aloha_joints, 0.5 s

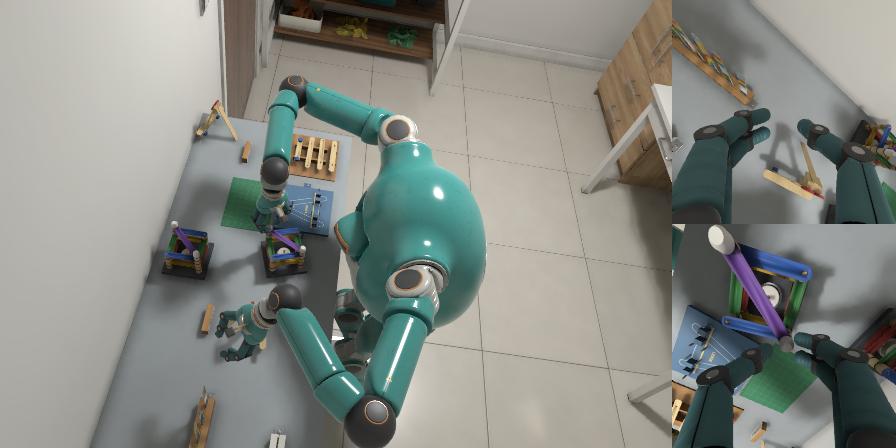R joints 88 52 -70 121 88 -89 57, 366 -93 135, 0 0 -100, 86 51 1, 22, tips 0 -20 145, 12 19 146, -12 19 147. L joints 77 93 -60 136 -115 74 13, 451 303 212, 55 8 -83, 49 -84 24, 29, tips 0 24 145, 12 -23 146, -12 -23 146. Torso joints 470. Base. Camera 362 792 1421, -12 -57 -81, -99 1 14
[1.340, 1.615, -1.051, 2.371, -2.005, 1.294, 0.225, 0.23, 0.000, 0.024, 0.145, 0.012, -0.023, 0.146, -0.012, -0.023, 0.146, 1.539, 0.906, -1.217, 2.121, 1.535, -1.559, 1.002, 0.18, 0.000, -0.020, 0.145, 0.012, 0.019, 0.146, -0.012, 0.019, 0.147, 0.470, 0.000, 0.000, 0.000]

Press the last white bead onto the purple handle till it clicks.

[1.340, 1.615, -1.051, 2.371, -2.005, 1.294, 0.225, 0.23, 0.000, 0.024, 0.145, 0.012, -0.023, 0.146, -0.012, -0.023, 0.146, 1.521, 0.900, -1.230, 2.117, 1.509, -1.548, 1.000, 0.18, 0.000, -0.021, 0.145, 0.012, 0.020, 0.147, -0.012, 0.019, 0.147, 0.470, 0.000, 0.000, 0.000]
